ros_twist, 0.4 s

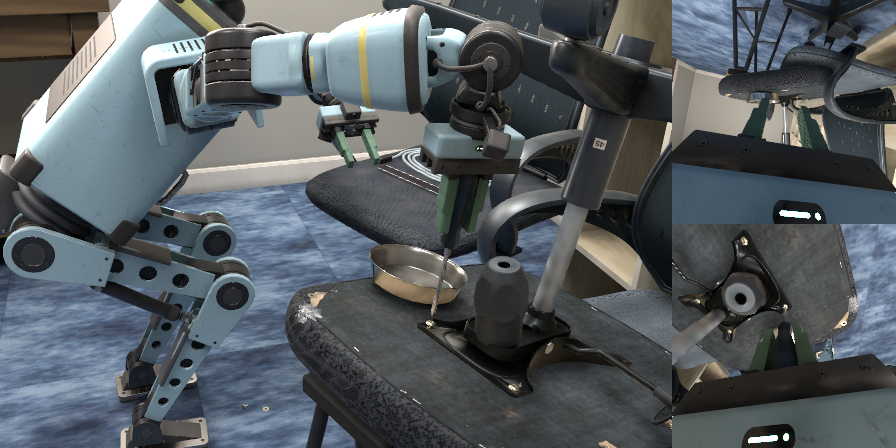R 370 -728 818, -11 2 -99, -99 0 11, 26. L 419 -227 706, 4 -87 -50, 100 5 0, 40. Camera -22 -1484 1227, 27 86 -44, 96 -29 1

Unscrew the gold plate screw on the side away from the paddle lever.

right_twist: {linear: {x: -0.009, y: 0.002, z: 0.000}, angular: {x: -0.22, y: 0.10, z: -2.08}}
right_gripper: {position: 0.000}
left_twist: {linear: {x: 0.000, y: 0.000, z: 0.000}, angular: {x: 0.00, y: 0.00, z: 0.00}}
left_gripper: {position: 0.040}
